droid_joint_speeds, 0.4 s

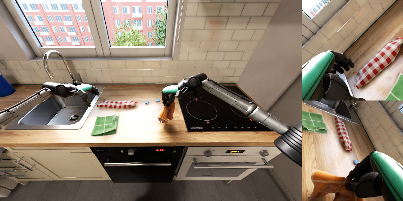R joints 60 38 -61 87 73 -56 -11, 561 -84 322, 6 7 -100, 64 76 9, 0, tips 14 39 125, 20 54 126, 3 52 126, -13 48 122, -27 49 109. L joints 50 58 -52 79 69 -38 1, 622 346 308, 23 -6 -97, -94 24 -24, 73, tips 15 -3 125, 21 -90 125, 4 -91 126, -13 -91 122, -28 -93 108. Torso joints 423. Base. Head 0 39. Camera 88 0 733, 77 0 -63, 0 -100 0

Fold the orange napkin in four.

[0.06, -0.08, -0.08, -0.01, -0.50, 0.10, 0.72, 1.00, 0.000, 0.000, 0.000, 0.000, 0.000, 0.000, 0.000, 0.000, 0.000, 0.000, 0.000, 0.000, 0.000, 0.000, 0.000, 0.00, 0.00, 0.00, 0.00, 0.00, 0.00, 0.00, 0.25, 0.000, 0.000, 0.000, 0.000, 0.000, 0.000, 0.000, 0.000, 0.000, 0.000, 0.000, 0.000, 0.000, 0.000, 0.000, 0.001, 0.000, 0.000, 0.000, 0.00, 0.00]
